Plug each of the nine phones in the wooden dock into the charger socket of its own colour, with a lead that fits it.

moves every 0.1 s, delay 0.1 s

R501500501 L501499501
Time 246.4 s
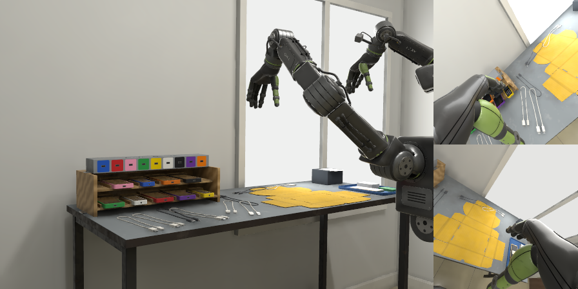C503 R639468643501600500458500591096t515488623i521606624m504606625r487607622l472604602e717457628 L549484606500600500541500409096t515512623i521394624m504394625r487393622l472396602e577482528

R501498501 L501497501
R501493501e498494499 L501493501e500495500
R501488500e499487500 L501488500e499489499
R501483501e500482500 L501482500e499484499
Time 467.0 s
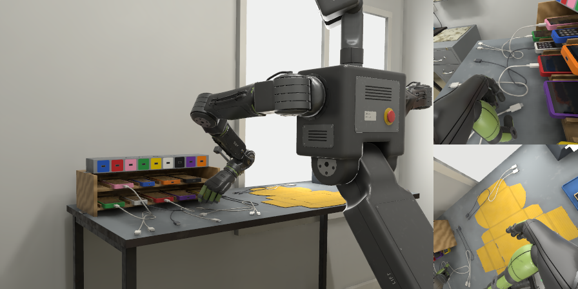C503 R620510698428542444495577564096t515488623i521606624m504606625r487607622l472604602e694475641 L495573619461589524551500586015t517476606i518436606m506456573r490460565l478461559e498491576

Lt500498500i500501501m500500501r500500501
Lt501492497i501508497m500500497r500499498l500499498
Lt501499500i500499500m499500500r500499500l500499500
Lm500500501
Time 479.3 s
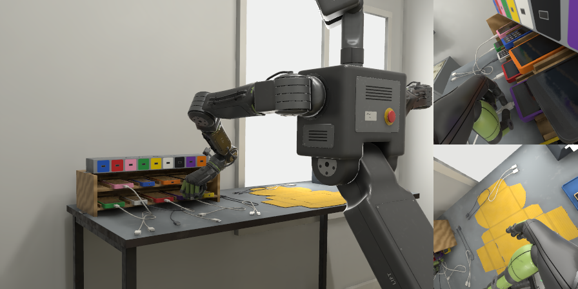C503 R620510698428542444494577564096t515488623i521606624m504606625r487607622l472604602e694475641 L482571628481597512579508560000t516465607i519444608m507455563r490457556l478458551e496490574

L497497503
hold
hold
L498498501500501501500
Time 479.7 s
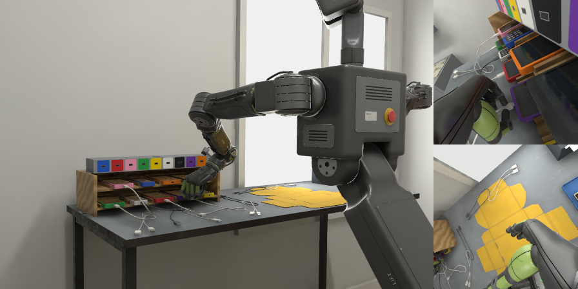C503 R620510698428542444494577564096t515488623i521606624m504606625r487607622l472604602e694475641 L482571628481598511578508563000t515465607i519444608m507455563r490457556l478458551e496491574

L499498499500503503500t505483492i504519485
L500498498499505503500t505484492i504518485
L500498497498505503500t504488494i503514489
Lt501496498i501505497
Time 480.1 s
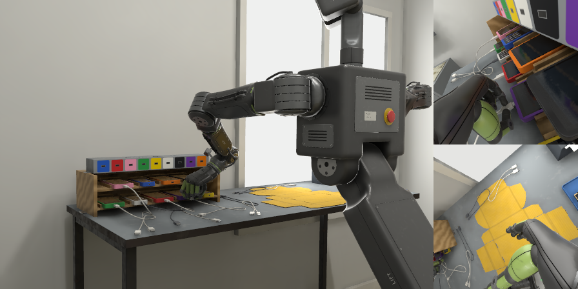C503 R620510698428542444495577564096t515488623i521606624m504606625r487607622l472604602e694475641 L482572628478597511580511558000t517465607i519444608m507455563r490457556l478458551e496490574

Lt499501500i499499500
Lt499504500i499497500
Lt499506502i499495500
Lt500507500i499492499m500501505r500502504l500502503
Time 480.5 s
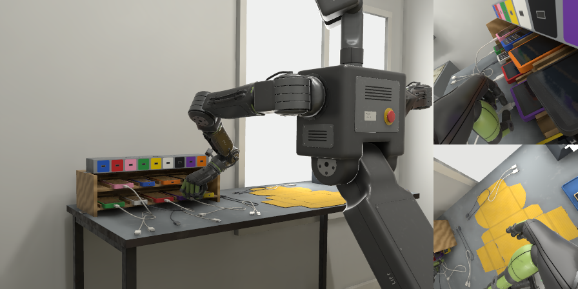C503 R620510698428542444495577564096t515488623i521606624m504606625r487607622l472604602e694475641 L482571628477597511581513557004t516468607i518442608m507455563r490457556l478458551e496490574

Lt501504499m500502507r500501503l500501503
Lt501501499m500502507r500502507l501502506
Li500499500m500500506r500501504l501501504
L502499496500501500500t501498500l500500503
